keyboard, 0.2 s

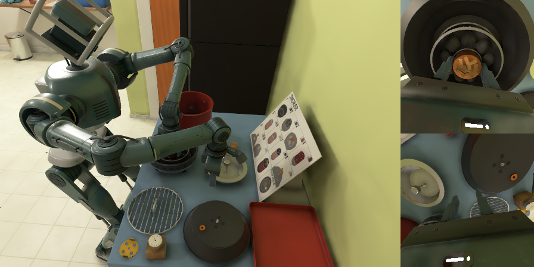R 63 654 575, 0 100 0, -24 0 -97, 40. L -103 739 805, 0 100 0, 83 0 -55, 61. Base. Camera 803, 2 62 78, 100 -2 0

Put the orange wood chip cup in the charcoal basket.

L> z7
